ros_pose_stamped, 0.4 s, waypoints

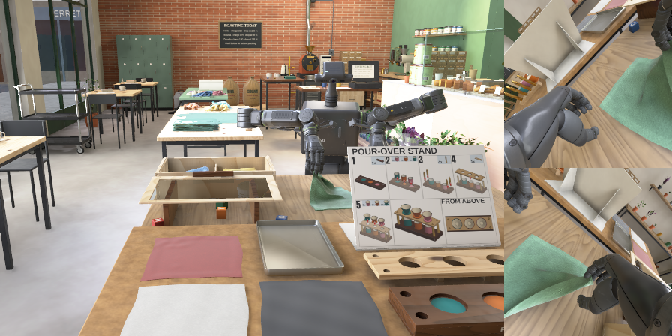R 565 -50 926, 4 1 -100, 96 27 4, 36, tips 15 21 124, 21 72 126, 4 72 126, -13 72 122, -28 74 110. L 539 173 932, 2 0 -100, -100 -1 -2, 36, tips 15 -21 124, 21 -72 125, 4 -73 125, -13 -73 122, -28 -75 109. Base. Camera 2303 -33 1391, -95 -16 -26, -16 99 0
right_pose: {position: {x: 0.5647, y: -0.0499, z: 0.9263}, orientation: {x: 0.603, y: 0.797, z: 0.018, w: 0.012}}
right_gripper: {position: 0.0360}
right_thumb: {thumb_x: 0.0152, thumb_y: 0.0212, thumb_z: 0.1243}
right_index: {index_x: 0.0210, index_y: 0.0720, index_z: 0.1256}
right_middle: {middle_x: 0.0041, middle_y: 0.0724, middle_z: 0.1257}
right_ring: {ring_x: -0.0128, ring_y: 0.0725, ring_z: 0.1218}
right_little: {little_x: -0.0278, little_y: 0.0743, little_z: 0.1096}
left_pose: {position: {x: 0.5395, y: 0.1727, z: 0.9323}, orientation: {x: -0.710, y: 0.704, z: -0.009, w: 0.007}}
left_gripper: {position: 0.0360}
left_thumb: {thumb_x: 0.0150, thumb_y: -0.0214, thumb_z: 0.1242}
left_index: {index_x: 0.0207, index_y: -0.0723, index_z: 0.1250}
left_middle: {middle_x: 0.0041, middle_y: -0.0725, middle_z: 0.1253}
left_ring: {ring_x: -0.0127, ring_y: -0.0726, ring_z: 0.1219}
left_little: {little_x: -0.0279, little_y: -0.0747, little_z: 0.1090}
base: {forward: 0.0000, left: 0.0000, turn_left: 0.000}

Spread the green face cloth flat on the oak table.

right_pose: {position: {x: 0.5457, y: -0.0767, z: 0.9054}, orientation: {x: 0.591, y: 0.806, z: 0.023, w: 0.017}}
right_gripper: {position: 0.0363}
right_thumb: {thumb_x: 0.0153, thumb_y: 0.0211, thumb_z: 0.1243}
right_index: {index_x: 0.0206, index_y: 0.0725, index_z: 0.1257}
right_middle: {middle_x: 0.0043, middle_y: 0.0709, middle_z: 0.1255}
right_ring: {ring_x: -0.0127, ring_y: 0.0725, ring_z: 0.1218}
right_little: {little_x: -0.0277, little_y: 0.0745, little_z: 0.1096}
left_pose: {position: {x: 0.5394, y: 0.1724, z: 0.9324}, orientation: {x: -0.710, y: 0.704, z: -0.009, w: 0.007}}
left_gripper: {position: 0.0363}
left_thumb: {thumb_x: 0.0152, thumb_y: -0.0209, thumb_z: 0.1242}
left_index: {index_x: 0.0207, index_y: -0.0724, index_z: 0.1250}
left_middle: {middle_x: 0.0041, middle_y: -0.0726, middle_z: 0.1252}
left_little: {little_x: -0.0278, little_y: -0.0749, little_z: 0.1090}
